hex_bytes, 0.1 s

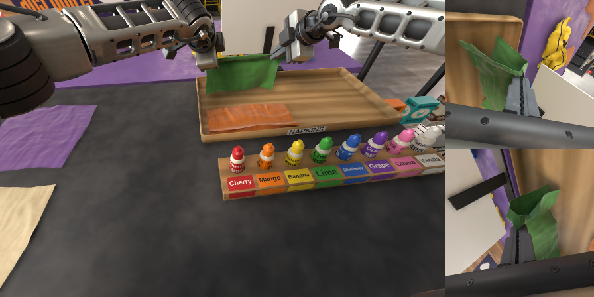R 157 236 593, -35 67 65, 10 72 -69, 2. L -26 239 571, 16 66 73, -9 -73 68, 2. Base. Head -8 48. Camera 366, 0 74 67, 100 0 0

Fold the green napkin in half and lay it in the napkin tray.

7C979E7F88477F57EDFFF83C8697E47AA7ED816FFF800800800800800
